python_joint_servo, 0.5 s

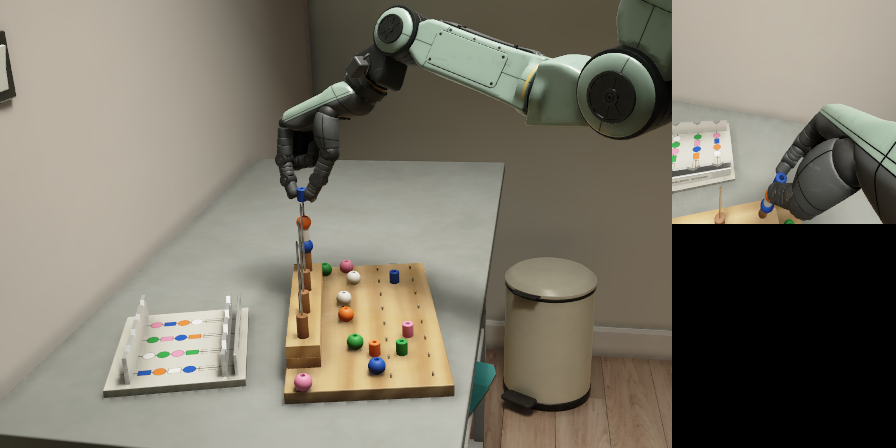R joints 53 11 91 24 -68 -9, 509 -380 178, 21 23 -95, 76 -64 2, 2, tips 20 41 148, 21 71 150, 8 53 80, -13 50 71. Torso joints 829. Camera 587 813 567, -10 -93 -35, -99 12 -5
arm.servo_j([0.929, 0.199, 1.586, 0.426, -1.193, -0.160])
arm.gripper.move(0.002)
arm.move_thumb(0.020, 0.041, 0.148)
arm.move_index(0.021, 0.071, 0.150)
arm.move_middle(0.008, 0.053, 0.080)
arm.move_ring(-0.013, 0.050, 0.071)
torso.move(0.829)

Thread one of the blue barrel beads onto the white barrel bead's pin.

arm.servo_j([0.929, 0.195, 1.521, 0.438, -1.127, -0.191])
arm.gripper.move(0.005)
arm.move_thumb(0.020, 0.039, 0.148)
arm.move_index(0.021, 0.072, 0.150)
arm.move_middle(0.008, 0.053, 0.079)
arm.move_ring(-0.013, 0.050, 0.070)
